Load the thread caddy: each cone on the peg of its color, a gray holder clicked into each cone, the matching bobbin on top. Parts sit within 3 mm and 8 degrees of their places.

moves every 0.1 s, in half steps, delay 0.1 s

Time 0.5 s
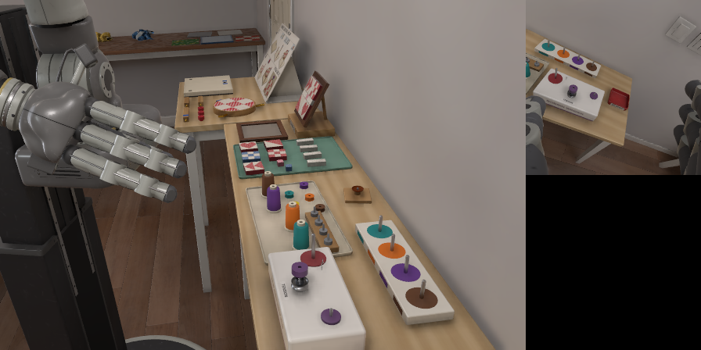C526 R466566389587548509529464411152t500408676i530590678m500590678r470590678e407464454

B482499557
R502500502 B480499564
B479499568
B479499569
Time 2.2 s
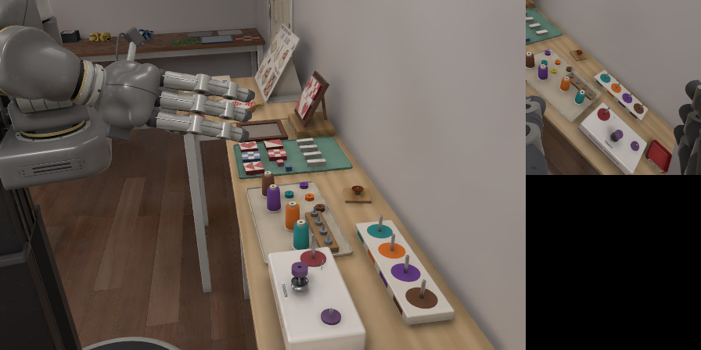C526 R475566425576548544562464431152t500408676i530591678m500590678r470591678e395464460

Ri500523487r500523487
Ri500524484r500524484
hold
Ri500510492r500510492
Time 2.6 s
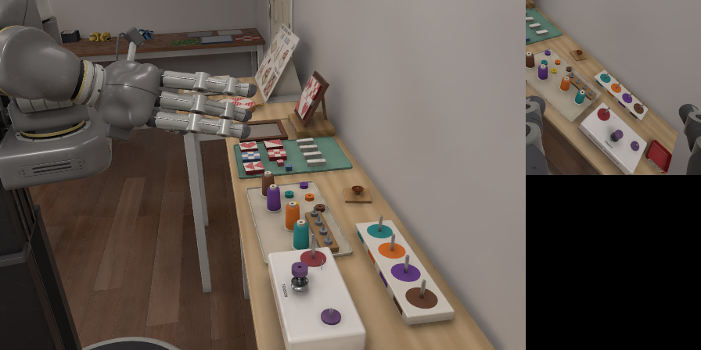C526 R475566425576548544562464431152t500407676i530618663m500590678r470618663e395464460

hold
hold
Ri500501499r500501499
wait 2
Re509500505
hold
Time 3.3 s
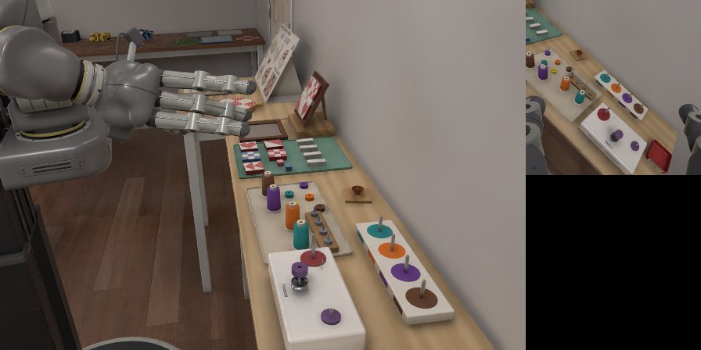C526 R475566425576548544562464431152t500407676i530624657m500590678r470624657e395464460

hold
Re508500502
hold
hold
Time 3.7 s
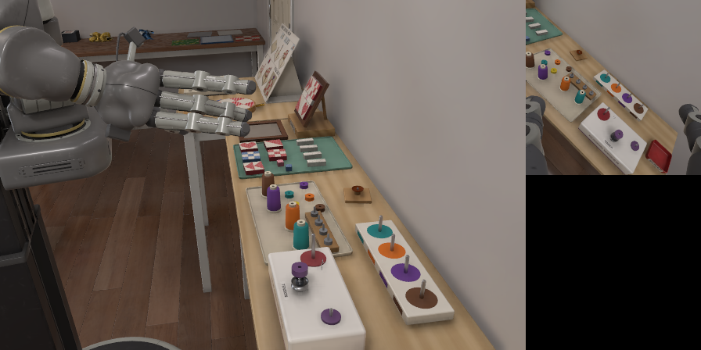C526 R475566425576548544562464430152t500407676i530624657m500590678r470624657e397464461

Re509500505
hold
hold
Re510500503
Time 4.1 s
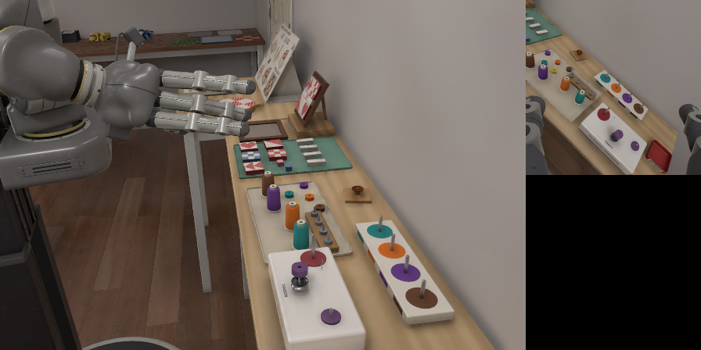C526 R475566425576548544562464431152t500407676i530624657m500590678r470624657e398464462

hold
Re511500505
hold
Re511502505
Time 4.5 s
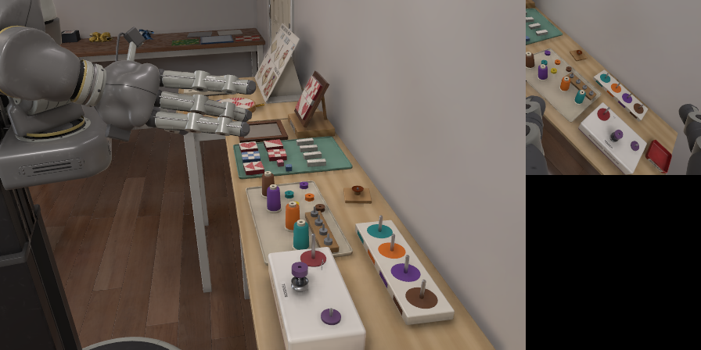C526 R475566425576548544562464430152t500407676i530624657m500590678r470624657e400464462

hold
Re512500503
hold
Re515502504
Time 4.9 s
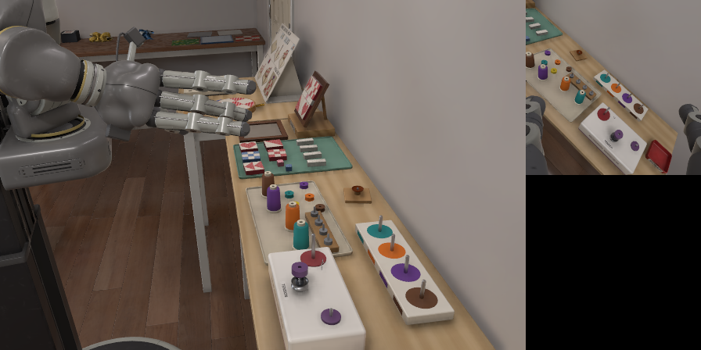C526 R475566425576548544562464431152t500407676i530624657m500590678r470624657e402464463

hold
Re519502507
hold
Re523504509
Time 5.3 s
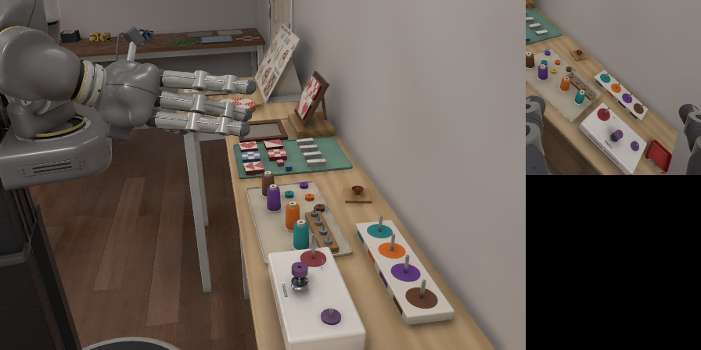C526 R475566425576548544562464431152t500407676i530624657m500590678r470624657e405464464

Re526506510
Re526506510
Re529506508
Re533506509
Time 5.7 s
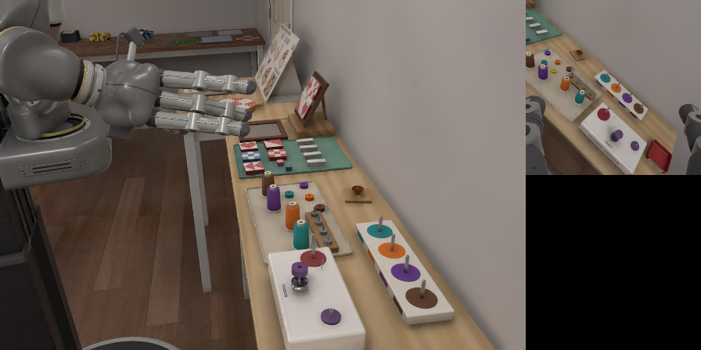C526 R475566425576548544562464431152t500407676i530624657m500590678r470624657e410465466

Re537508510
Re538510511
R506500502e538512513
R525502507501506502500e529510521
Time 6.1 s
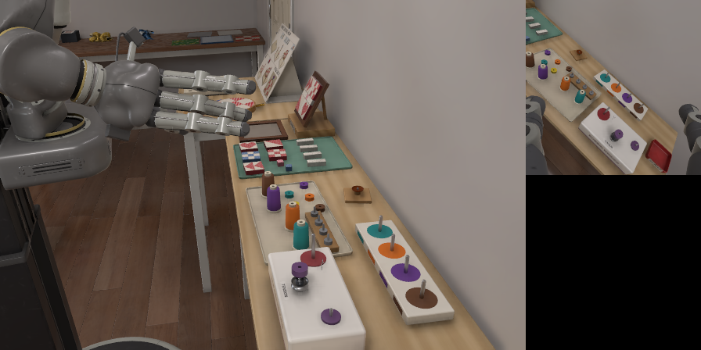C526 R475566425576548544563464431152t500407676i530624657m500590678r470624657e417467469

R548502514503510503500e516504530
R569504522505514505500e513504541
R582506527506518508500e520508555
R585506537506520508500e508504560
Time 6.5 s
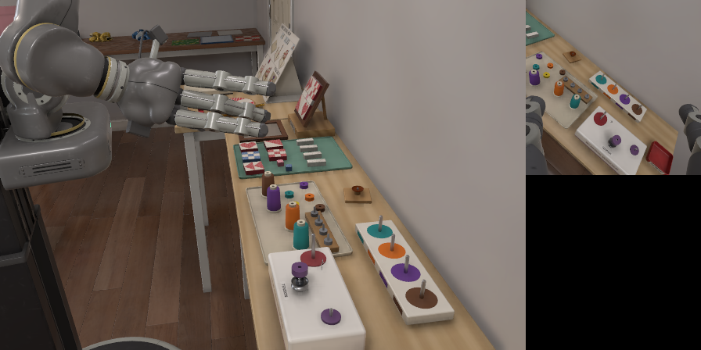C526 R485566428577549540559467426152t500407676i530624657m500590678r470624657e423469475

R584506543504522507500e509508569
R577506545504522507500e516514582
R571508549504522507500e516522588
R568510555506522508500e519532601
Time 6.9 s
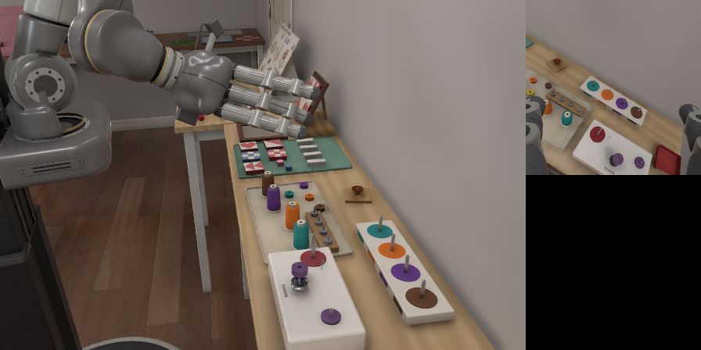C526 R503568437579553531549475417152t500407676i530624657m500590678r470624657e426471490

R563512564505524510500
R560512573507526510500
R551512583507528510500
R539514588507528510500
